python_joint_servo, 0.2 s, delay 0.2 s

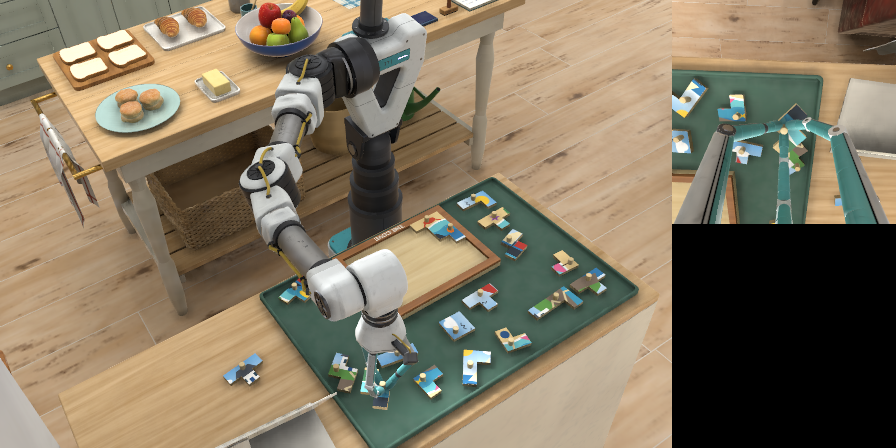R joints 98 47 -76 44 -100 99 -66, 703 -459 76, 0 0 -100, -47 -88 0, 6, tips 0 -9 199, 8 5 199, -9 5 199. Torso joints 249. Base. Camera 1322 -860 1193, -64 35 -69, 53 84 -7
arm.servo_j([1.711, 0.822, -1.332, 0.767, -1.754, 1.736, -1.151])
arm.gripper.move(0.006)
arm.move_thumb(0.000, -0.009, 0.199)
arm.move_index(0.008, 0.005, 0.199)
arm.move_middle(-0.009, 0.005, 0.199)
torso.move(0.249)
base.move(0.000, 0.000, 0.000)

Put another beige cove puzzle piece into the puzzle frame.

arm.servo_j([1.690, 0.998, -1.337, 1.352, -1.634, 1.784, -0.948])
arm.gripper.move(0.000)
arm.move_thumb(0.000, 0.003, 0.194)
arm.move_index(-0.008, -0.005, 0.192)
arm.move_middle(0.008, -0.005, 0.192)
torso.move(0.248)
